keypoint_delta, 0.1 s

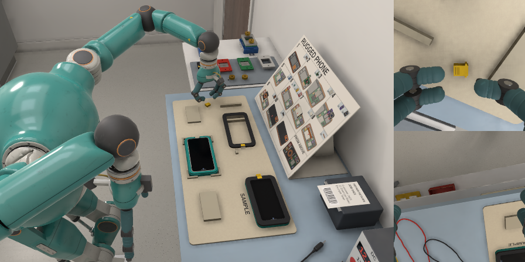R -133 624 430, 0 100 0, 1 0 100, 126, tips 0 -75 146, 12 74 147, -12 74 147. L 37 798 1090, 0 100 0, -85 0 -53, 28, tips 0 23 129, 12 -22 131, -12 -22 131. Base. Camera 834, 0 66 75, 100 1 0

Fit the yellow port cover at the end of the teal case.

R500500500 L501507499503500502495500499t500500500i500500500m500499500 B500500500
